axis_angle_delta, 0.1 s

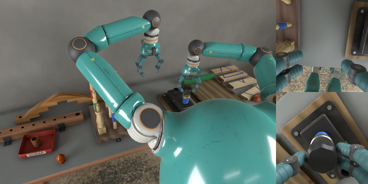R 452 -61 156, 0 0 -100, 35 94 0, 42, tips 0 -31 146, 12 28 147, -12 28 147. L 432 157 293, 1 -1 -100, 24 -97 1, 54, tips 0 36 145, 12 -35 146, -12 -35 147. Base. Camera -301 308 742, 79 -10 -61, -13 -99 0

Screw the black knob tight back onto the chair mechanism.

right rotation: 0.00 0.00 -1.00 1.5; gripper: 2.4; thumb: 0.0 2.5 -0.9; index: 0.0 -1.7 -0.5; middle: 0.0 -1.7 -0.5
left position: 0.0 0.0 0.0; gripper: 5.5; thumb: 0.0 0.1 0.0; index: 0.0 0.0 0.0; middle: 0.0 0.0 0.0
base: 0.0 0.0 0.0
